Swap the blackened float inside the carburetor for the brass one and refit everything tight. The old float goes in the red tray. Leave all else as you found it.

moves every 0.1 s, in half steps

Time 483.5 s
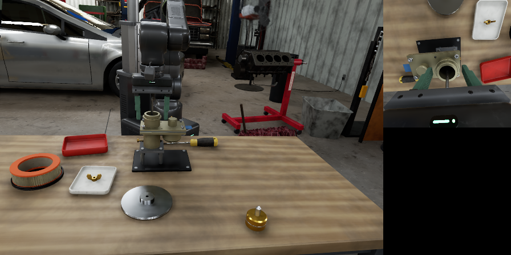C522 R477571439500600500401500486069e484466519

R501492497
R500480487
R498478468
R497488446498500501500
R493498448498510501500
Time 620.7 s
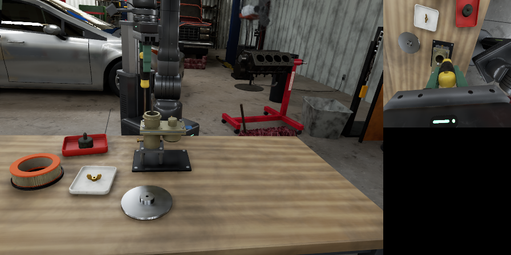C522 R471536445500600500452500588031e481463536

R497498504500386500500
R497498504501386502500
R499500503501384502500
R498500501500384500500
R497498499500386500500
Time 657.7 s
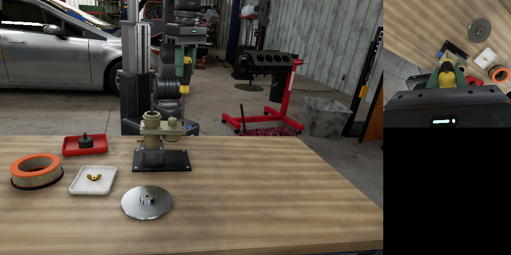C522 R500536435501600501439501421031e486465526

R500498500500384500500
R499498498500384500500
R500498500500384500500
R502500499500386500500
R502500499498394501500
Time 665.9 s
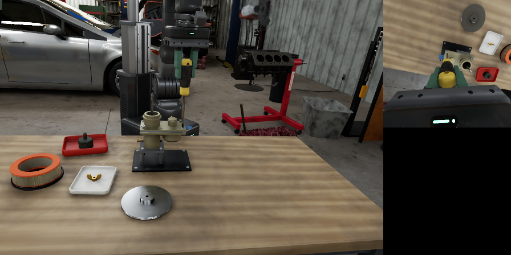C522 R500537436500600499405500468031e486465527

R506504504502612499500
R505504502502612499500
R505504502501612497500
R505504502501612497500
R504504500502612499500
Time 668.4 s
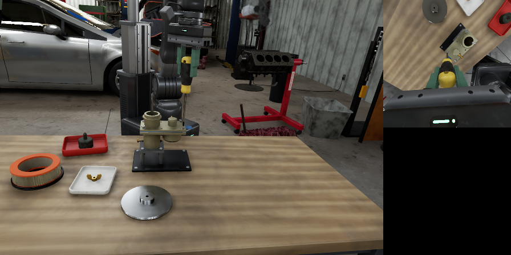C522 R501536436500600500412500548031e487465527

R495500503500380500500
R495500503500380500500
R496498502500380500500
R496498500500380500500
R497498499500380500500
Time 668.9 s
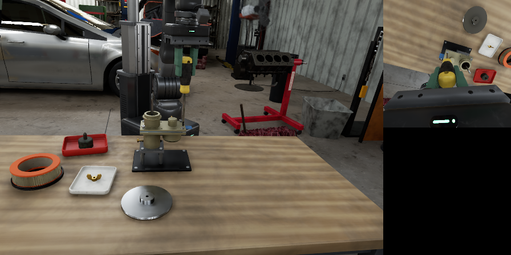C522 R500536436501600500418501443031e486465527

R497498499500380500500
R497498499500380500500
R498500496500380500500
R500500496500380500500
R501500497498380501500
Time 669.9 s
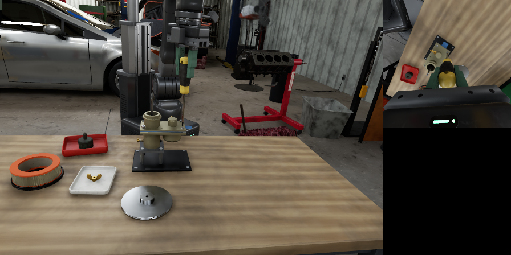C522 R500536434499600501572501431031e487465525

hold
R501498502499500498500
R501500502
R499506503
R499512503500506500500
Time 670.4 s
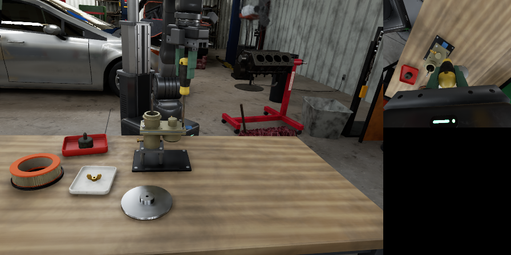C522 R500537434500600500572500431031e487465525

R499510503500540500500
R500504504500576500500
R500504504500594500500
R500504504500598500500
R500504504500598500500
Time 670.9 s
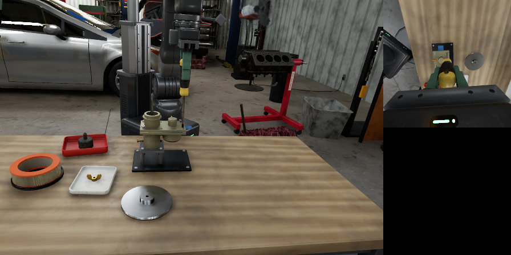C522 R500537435500600500507500400031e487465526

R500504504500594500500
R500504504500572500500
R500504504502548499500
R501504502502536499500
R502504504501534502500
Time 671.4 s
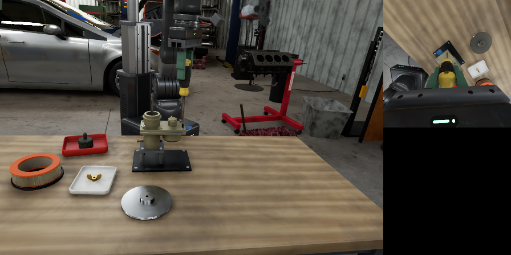C522 R500537435501600500458500409031e486465526

R502502504501532502500
R500504504500536500500
R500504504502560499500
R502504504502582499500
R504504503503586501500
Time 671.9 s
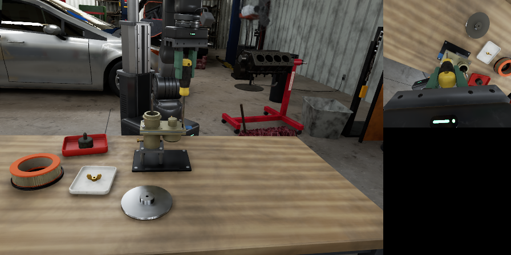C522 R500537436500600499416500446031e486465527

R504504505503582501500
R503504505500578500500
R502504504500576500500
R504502503502576499500
R503502501502578499500
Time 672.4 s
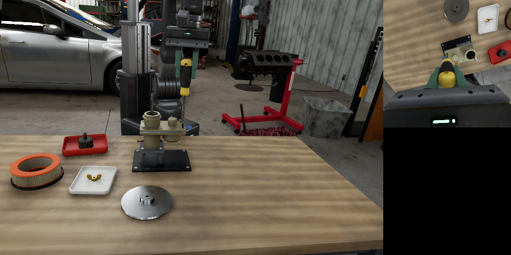C522 R501537436500600499401500514031e486465527

R504504503502578499500
R504504503502578499500
R503504501502578499500
R503504501502580499500
R503504501502580499500
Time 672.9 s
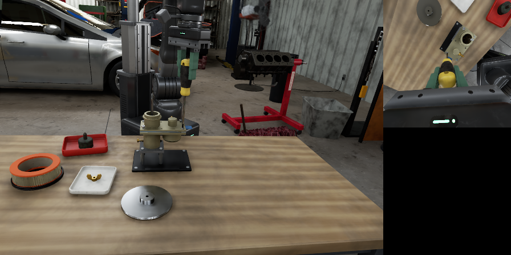C522 R501537436500600499433501574031e487465527

R503504501502580499500
R502504499500582500500
R502504499500580500500
R502502499500562500500
R500502500500544500500
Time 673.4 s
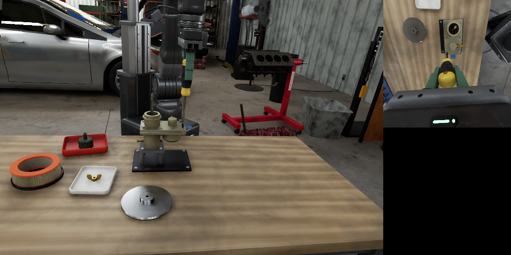C522 R502538435500600499482501598033e487465526

R500502500500534500500
R501502502500532500500
R501502502500530500500
R501502502500534500500
R500502500503552501500
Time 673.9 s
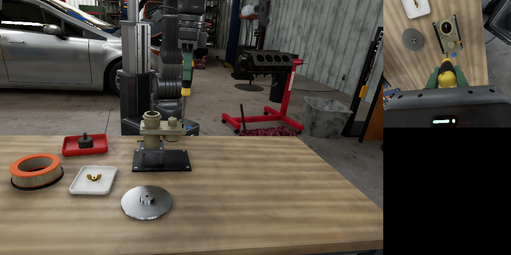C522 R502538435500600499513501599033e487465526

R499502498503568501500
R497502499500576500500
R498502501500580500500
R498502501500582500500
R498502501503576501500
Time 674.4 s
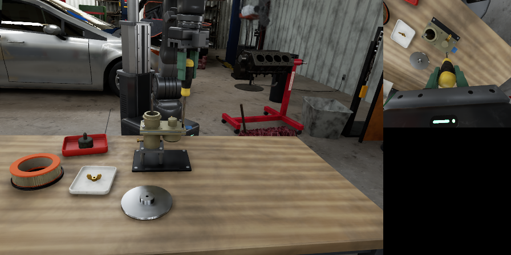C522 R501538434500600499573500568032e487465525

R498502501503548501500
R501500502500518500490
R501500502500504500490
R499500503502500499490
hold
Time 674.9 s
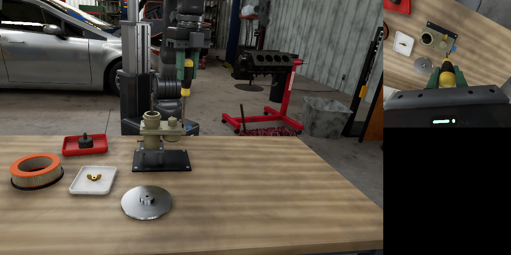C522 R501538434500600500582500557030e487465525

hold
R502500504
hold
hold
hold
R500492504
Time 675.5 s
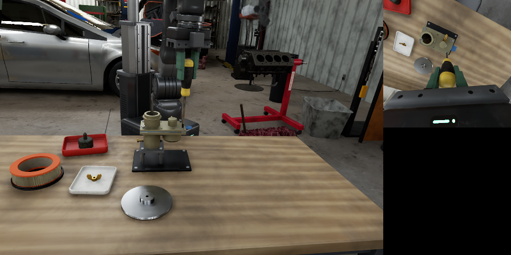C522 R501538434500600500582500557030e487465525

R500486504500492500500
R502484504500452500500
R503492505500408500500
R503498505501384502500
R501498506500380500500
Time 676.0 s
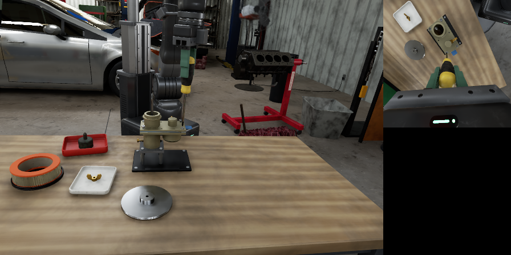C522 R502536435500600500538500593030e487465526

R501498506500380500500
R498498505500380500500
R498498505500380500500
R498500505500380500500
R498500505500380500500
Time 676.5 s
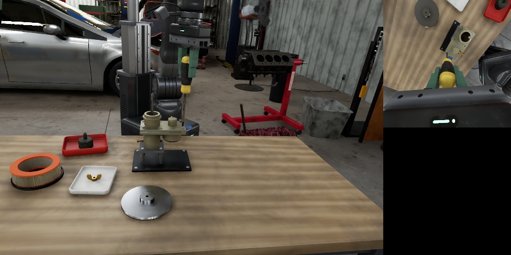C522 R501536436500600500425500567030e487465527

R497498504500380500500
R495498504500380500500
R495498503500380500500
R496498502501380502500
R496498500501380502500
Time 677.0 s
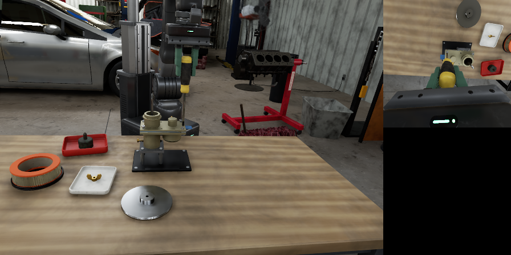C522 R500536436500600500407500462030e486465527

R497500499500380500500
R497500499499380498500
R499498498500380500500
R498498496498380501500
R500498496500380500500
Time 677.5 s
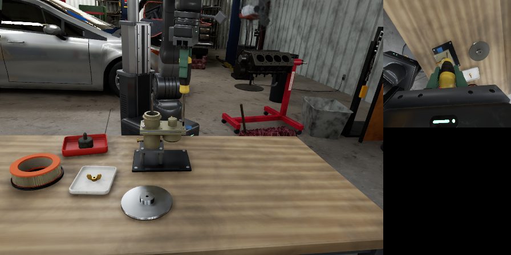C522 R500536435500600500482500402030e487465526

R499498498500380500500
R502498499500380500500
R502500499500388500500
R502500499500430500500
R501498502499474498500
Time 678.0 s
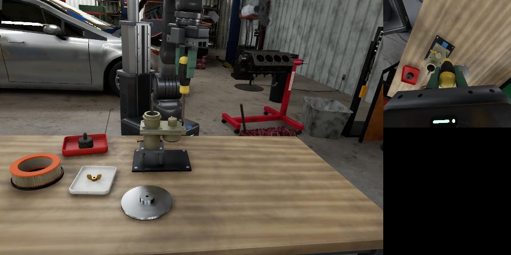C522 R500536434500600500572501430030e487465525

hold
hold
R500502500
R502504499501500502500
R502508499
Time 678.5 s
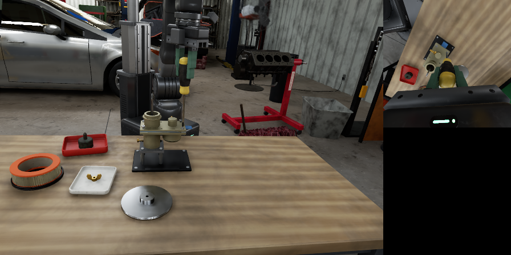C522 R500537434500600501572501431030e487465525

R501512502500506500500
R497508504498532501500
R498502505500560500500
R498502505500574500500
R498502505500578500500
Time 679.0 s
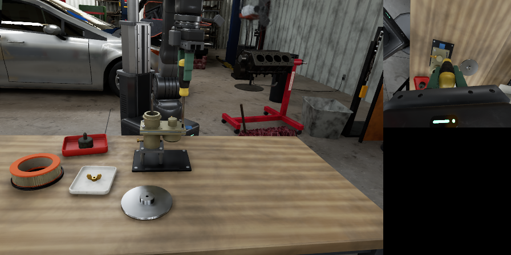C522 R500538435500600500537500407029e487465525

R500502504500580500490
R500502504500582500490
R500502504500580500490
R501502506500580500490
R501500506502582499490
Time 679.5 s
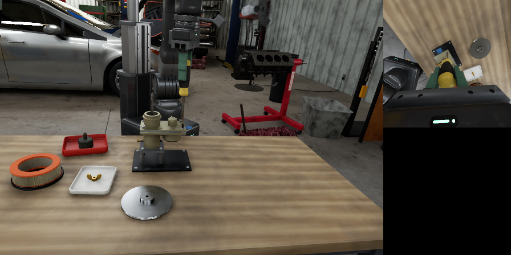C522 R500538435500600500467500406032e487465526

R501500506502584499490
R501500506500584500490
R501500506500582500490
R503500505502582499500
R503500505502582499500
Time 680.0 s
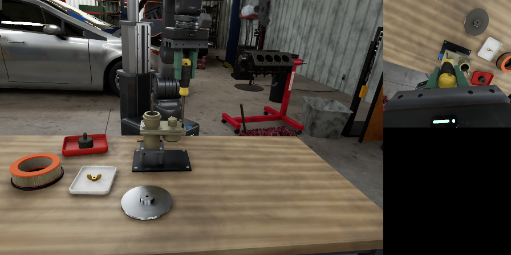C522 R500538436500600500412500452033e486465527

R504500505502582499500
R504500503500582500500
R504500503502580499490
R504500503501580497490
R505500502499582498490
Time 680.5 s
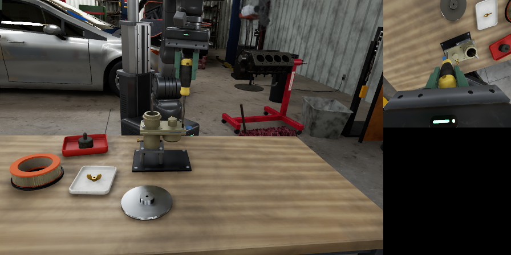C522 R501538437501600500402500522033e486465527

R505500502500582500500
R504500500500580500500
R504500498500580500500
R504500498500582500500
R502498499498582501500
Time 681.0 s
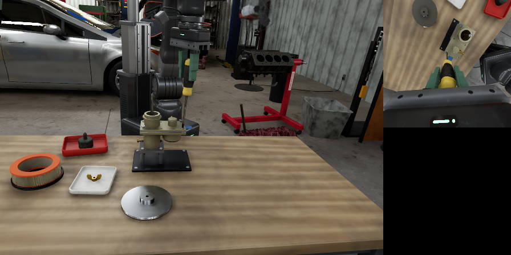C522 R502538436501600500436500577033e487465526

R502498499498580501500
R502498499500578500490
R502500499501578502490
R502500499500580500490
R502500499500580500471
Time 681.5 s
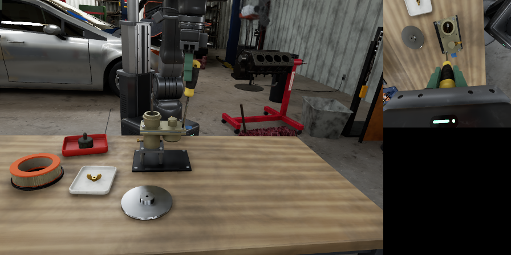C522 R502538435500600499503501600029e487465526

R499498498500580500500
R501498497500580500500
R502498499500582500500
R500498500500580500500
R499498498497574499500
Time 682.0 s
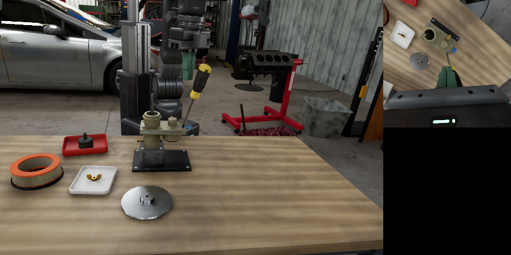C522 R502538434500600500574500567000e487465525

R497500499497546499500
R499500503500516500500
hold
hold
R501472502
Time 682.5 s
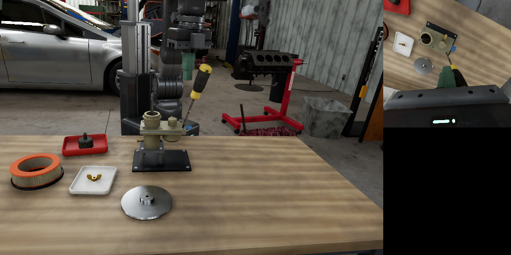C522 R502538434500600500582500557000e487465525

R501444502500496500500
R503428501501478502500
R509430500502456504540
R516440497504436505540
R520452495505422506540
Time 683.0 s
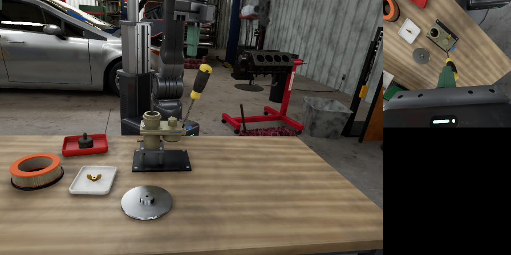C522 R504521434497600501556501583000e488465524

R520470495507414506540
R517486499511412504540
R514494498512414506537
R516496497512414506500
R519498498512414506500
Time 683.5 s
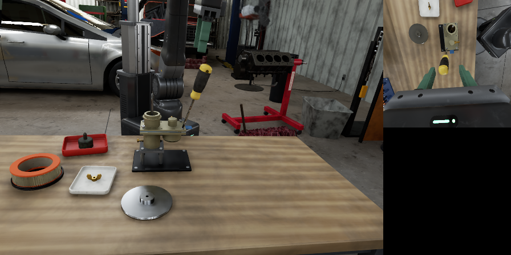C522 R509517432489599505479493597056e492467519

R518500496511414504500
R517502499512414503500
R514504498517414503500
R513504498519414502500
R513506498521416501500
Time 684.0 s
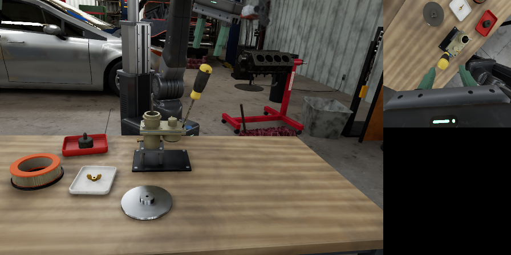C522 R513518431482598507420482558056e496468515

R511508499521416501500
R510508498521416501500
R509508500521418501500
R505512502520424500500
R501520502513448500500
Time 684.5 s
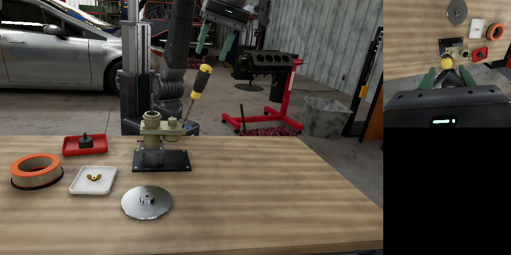C522 R515522430474596510405477478056e499470511

R495530503507474501500
R491540504
R487542506500498500500
R487540506
R487536506
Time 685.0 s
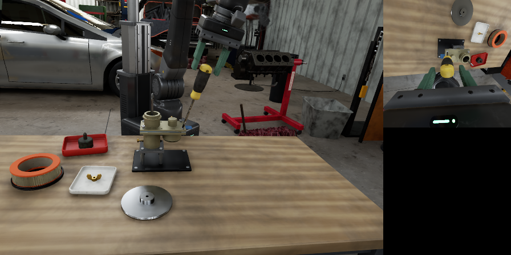C522 R513532431473596510407477471056e498470512

R494522505
hold
hold
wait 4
R497498504
hold
